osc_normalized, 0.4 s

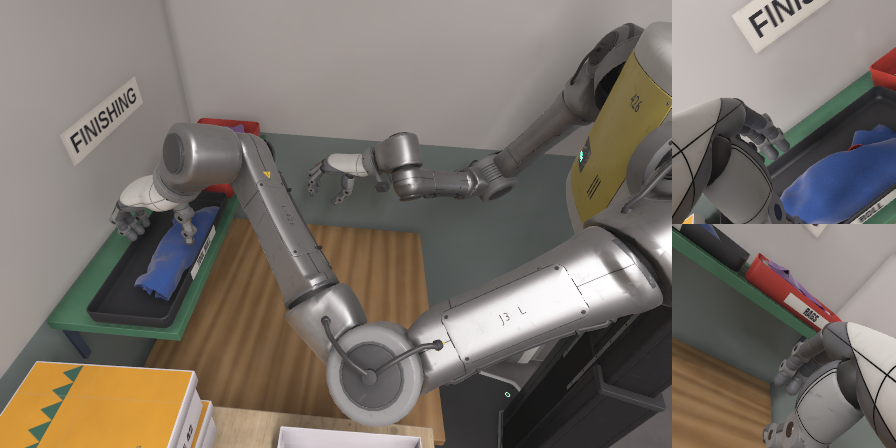R 622 -81 295, 34 -2 -94, 94 2 34, 39, tips 14 23 134, 25 78 135, 7 79 135, -11 79 131. L 785 277 426, 9 -9 -99, -99 -12 -8, 72, tips 11 -7 134, 25 -95 136, 7 -95 136, -12 -96 131. Base. Camera 363 647 885, 22 -71 -66, -94 -33 4

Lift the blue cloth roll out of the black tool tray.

[0.000, 0.000, 0.000, 0.000, 0.000, 0.000, 0.25, 0.000, 0.000, 0.000, 0.000, 0.000, 0.000, 0.000, 0.000, 0.000, 0.000, 0.000, 0.000, -0.003, 0.073, -0.102, 0.027, 0.022, 0.034, -0.40, 0.000, 0.000, 0.000, 0.000, 0.000, 0.000, 0.000, 0.000, 0.000, 0.000, 0.000, 0.000, 0.000, 0.000, 0.000]
